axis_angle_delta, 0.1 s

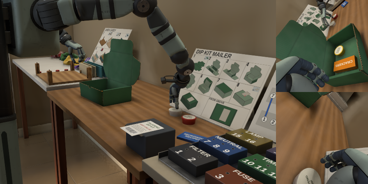R 524 -334 852, 1 0 -100, 50 87 0, 78, tips 13 -6 104, 18 84 105, 3 85 105, -11 85 102. L 357 257 981, 8 -11 -99, -57 81 -13, 20, tips 13 -23 104, 17 -55 105, 3 -56 106, -11 -56 102. Base. Camera -296 -1170 1198, 58 78 -25, 80 -60 0

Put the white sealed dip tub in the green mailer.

right position: 0.0 0.1 -1.7; rotation: 0.31 -0.90 -0.32 0.1; thumb: 0.0 0.0 0.0; index: 0.0 0.0 0.0; middle: 0.0 0.0 0.0; ring: 0.0 0.0 0.0
left position: -0.1 0.0 0.0; gripper: 2.0; thumb: 0.0 0.0 0.1; index: 0.0 0.0 0.0; middle: 0.0 0.0 0.0; ring: 0.0 0.0 0.0
base: 0.0 0.0 0.0
